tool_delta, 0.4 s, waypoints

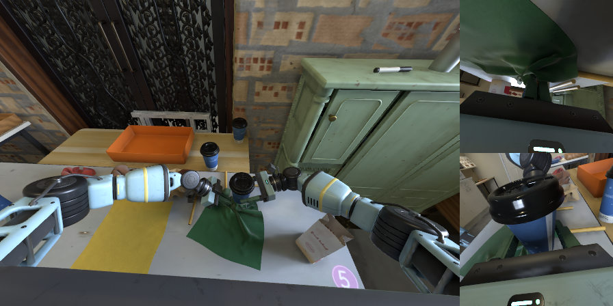R 46 547 323, -96 24 -15, -15 0 99, 71. L -5 602 314, 70 71 -4, 6 0 100, 2. Base. Head 3 45. Camera 629, 0 71 71, 100 0 0

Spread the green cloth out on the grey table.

R514501496500500500498 L502499501500500500499 B500500500
